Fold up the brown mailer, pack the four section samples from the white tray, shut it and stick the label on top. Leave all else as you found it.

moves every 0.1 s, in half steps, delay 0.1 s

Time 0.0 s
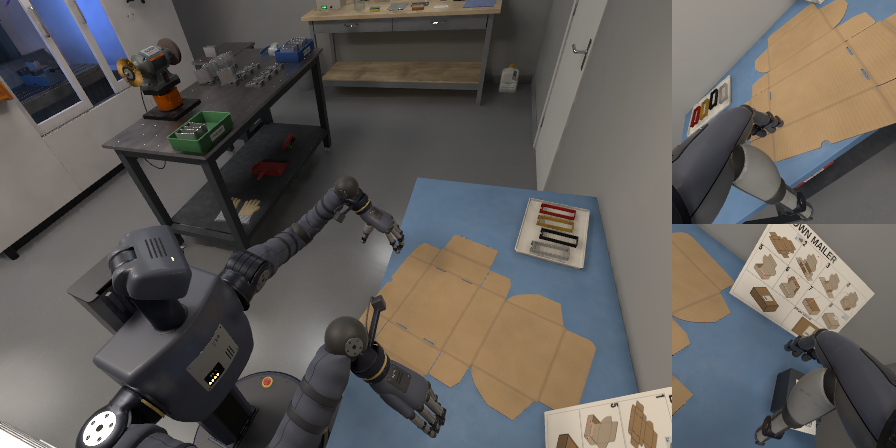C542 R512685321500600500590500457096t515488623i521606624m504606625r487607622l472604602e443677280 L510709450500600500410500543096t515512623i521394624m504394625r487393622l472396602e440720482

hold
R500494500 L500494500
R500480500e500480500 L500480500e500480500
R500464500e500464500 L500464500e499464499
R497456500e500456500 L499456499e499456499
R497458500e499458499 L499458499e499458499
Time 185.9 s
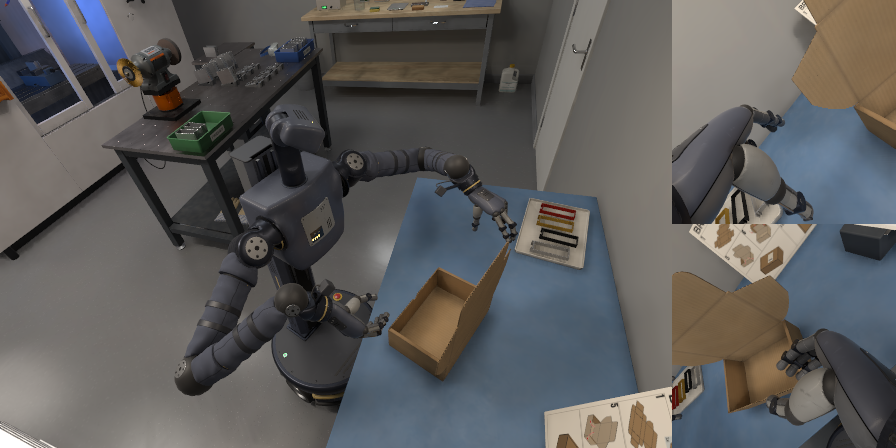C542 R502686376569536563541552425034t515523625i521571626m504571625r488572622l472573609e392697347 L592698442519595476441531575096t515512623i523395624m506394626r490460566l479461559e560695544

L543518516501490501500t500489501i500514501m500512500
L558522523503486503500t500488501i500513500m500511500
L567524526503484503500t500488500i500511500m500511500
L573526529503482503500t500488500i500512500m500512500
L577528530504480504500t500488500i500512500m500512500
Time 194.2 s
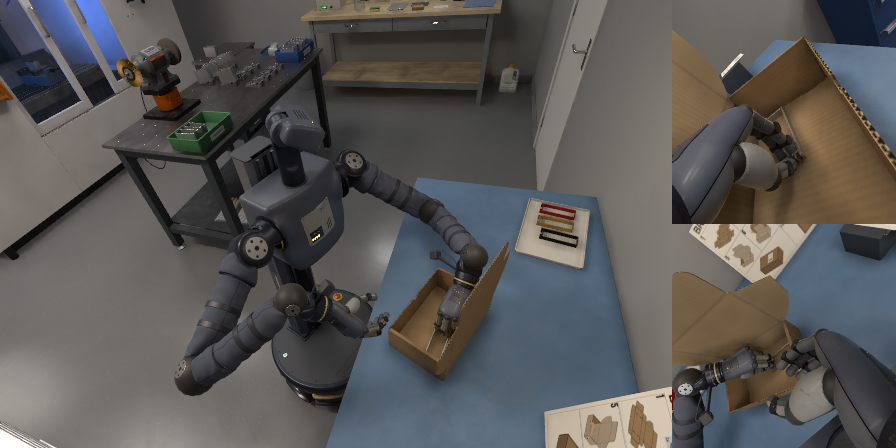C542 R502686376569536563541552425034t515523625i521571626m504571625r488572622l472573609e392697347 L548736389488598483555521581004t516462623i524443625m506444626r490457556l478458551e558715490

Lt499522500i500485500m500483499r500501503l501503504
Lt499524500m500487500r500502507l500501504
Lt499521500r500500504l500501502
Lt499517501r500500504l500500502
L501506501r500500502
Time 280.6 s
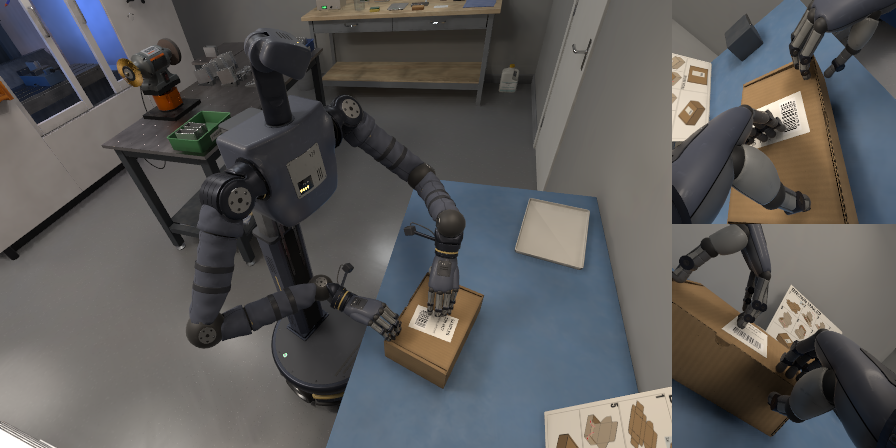C542 R510721382554578469568438461026t515526625i521567625m504568625r487568621l472570609e396687370 L538715405498600509526492596086t515504624i521403626m502404625r487402622l473403606e548683500

R500496497 L457492527m502502501
R499474499m500498500 L480462514
R494450492501498501500 L502438513m501498501
R487442479501492504500m500500499 L519430527m500497500
R478442456502484510500m500501500 L537430550
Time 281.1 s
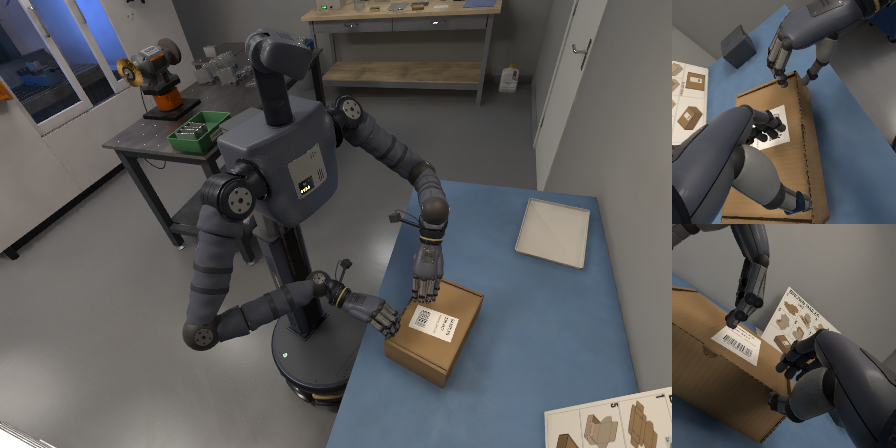C542 R509714381553579471569439461025t515526625i521567625m504566626r487568621l472570609e395684368 L534706410498599511526490596086t515504624i521403626m504404626r487402622l473403606e549682502

R468442433504476515500 L559428574
R469452434506478514500 L558442573
R480470458506486508500 L537466550
R487482476503490506500 L523484531
R491488480501492504500e497444477 L517488522
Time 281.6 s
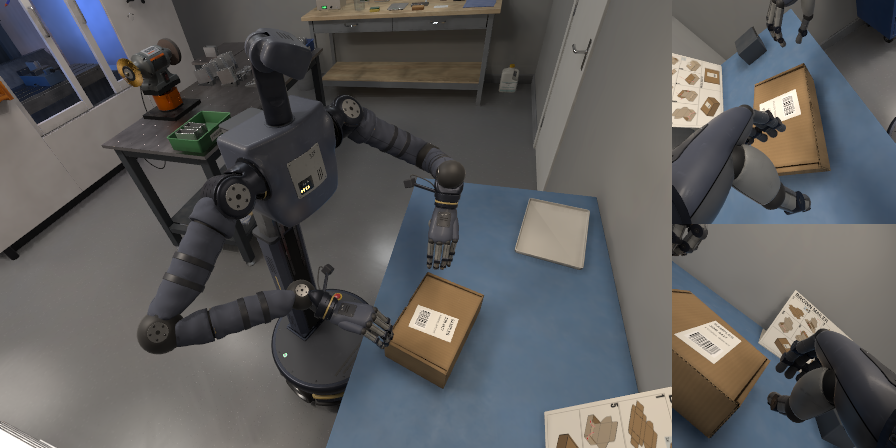C542 R502702367548586483581449473026t515526625i521567625m504567626r487568621l472570609e385658353 L546692426498599511526490596087t515504624i521403626m504403626r487402622l473403606e556673515

R493488479500494503500e504436473 L517486522
R493488479501494504500e505432474 L519486524
R488490480501492504500e504430479 L519488524
R490488479501492504500e504436484 L517488522
R488488478501494504500e503440489 L517486522
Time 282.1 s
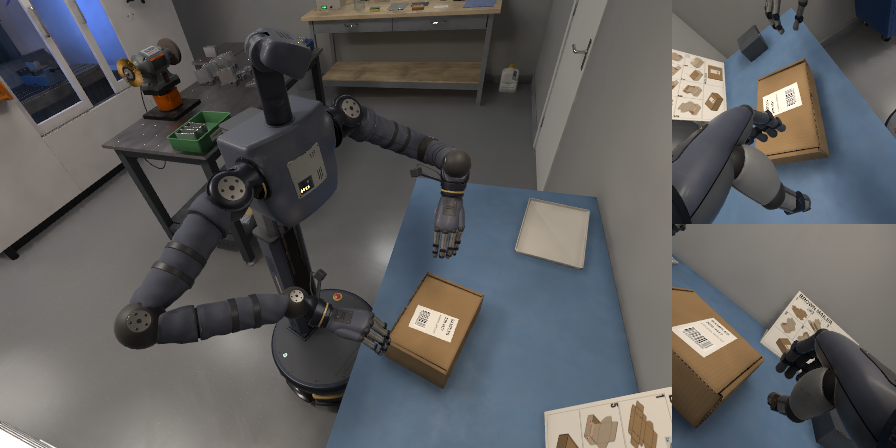C542 R499699362546588487585452478026t515526625i521567625m504567626r487568621l472570609e386640347 L551688432498599511526490596087t515504624i521403626m504403626r487402622l473403606e558670521

R488488478501494504500e503442491 L517486522
R490488476503494506500e500448494 L519486524
R491488477503492506500e499454496 L520486525
R490486479501492504500e497454500 L520486525e500494511
R490486479500492506500e499458501 L519486524e505482521
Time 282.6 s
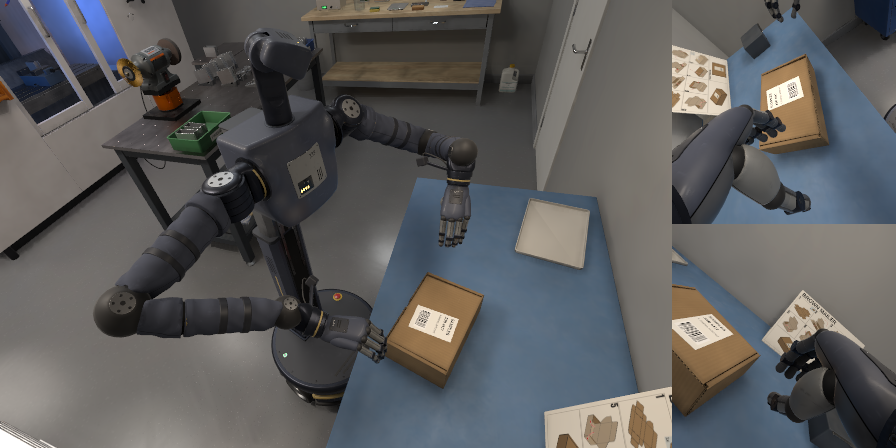C542 R496695356543590491588456482026t515526625i521567625m504567626r487568621l472570609e385626345 L556684439498599511526490596087t515504624i521403626m504403626r487402622l473403606e558667526

R491490480e500470503 L514488520
R496496490500498503500e500482500
hold
hold
hold
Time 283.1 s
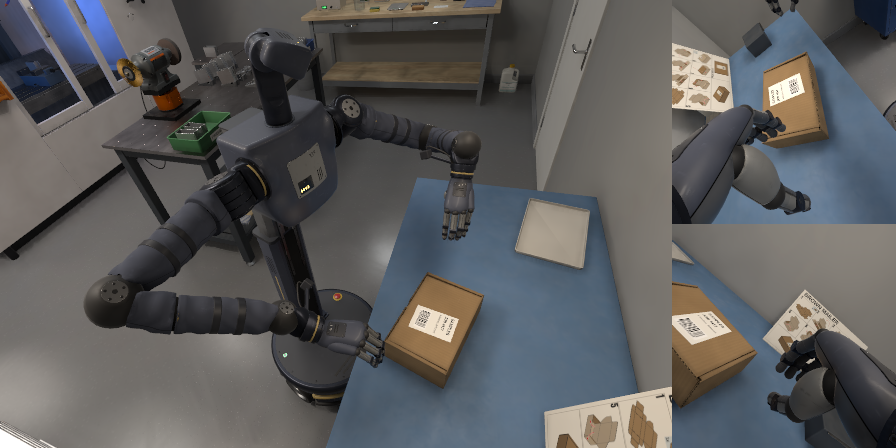C542 R495694353541591493589458485026t515526625i521567625m504567626r487568621l472570609e385621346 L558682441498599511526490596087t515504624i521403626m504403626r487402622l473403606e559664529

hold
hold
R499498504
hold
R499498501
hold
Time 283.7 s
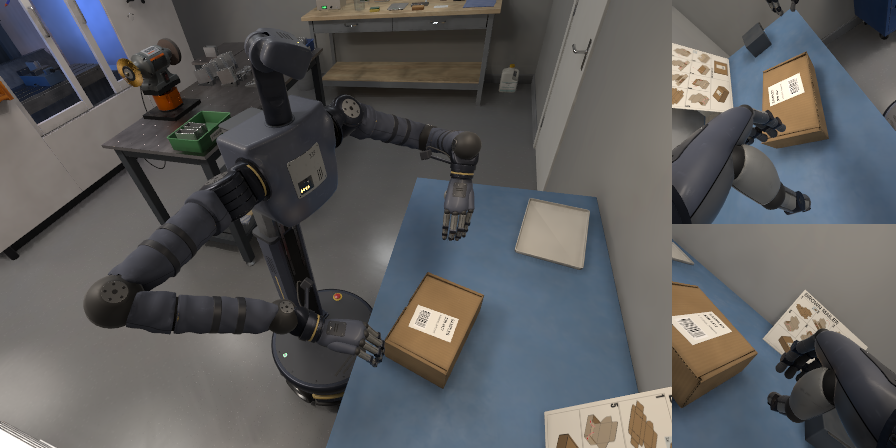C542 R495694354541591492589458485026t515526625i521567625m504567626r487568621l472570609e385621346 L558682441498599511526490596087t515504624i521403626m504403626r487402622l473403606e559664529

hold
hold
hold
hold
hold
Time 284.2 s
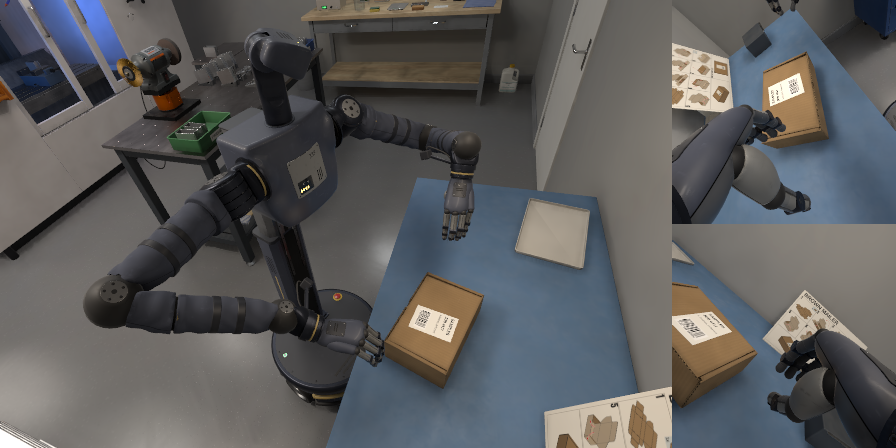C542 R495694354541591492589458485026t515526625i521567625m504567626r487568621l472570609e385621346 L558682441498599511526490596087t515504624i521403626m504403626r487402622l473403606e559664529

hold
hold
hold
hold
hold
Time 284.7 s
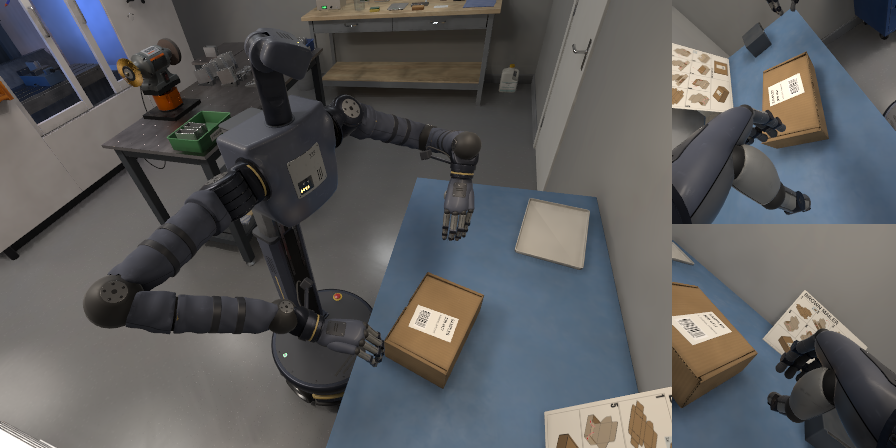C542 R495694354541591492589458485026t515526625i521567625m504567626r487568621l472570609e385621346 L558682441498599511526490596087t515504624i521403626m504403626r487402622l473403606e559664529

done
